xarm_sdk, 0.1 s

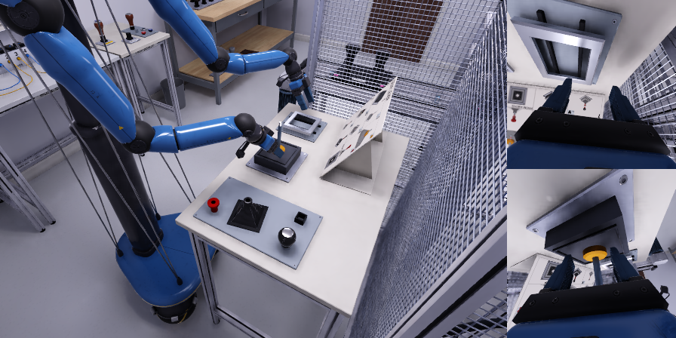R 515 149 76, 33 53 -78, -85 53 0, 67. L 590 509 82, 50 -13 -86, 25 97 -1, 70. Base. Camera 686 -707 786, -20 70 -68, 96 28 0
right.set_servo_cartesian([515.0, 149.3, 76.2, 179.8, 39.0, -122.3])
right.set_gripper_position(609)
left.set_servo_cartesian([589.7, 509.2, 81.9, -179.5, 31.0, 166.0])
left.set_gripper_position(633)
base.move(0.0, 0.0, 0.0)

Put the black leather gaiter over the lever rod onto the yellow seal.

right.set_servo_cartesian([505.4, 102.6, 87.5, 179.5, 37.6, -125.5])
left.set_servo_cartesian([589.4, 508.8, 82.5, -179.6, 31.0, 166.0])
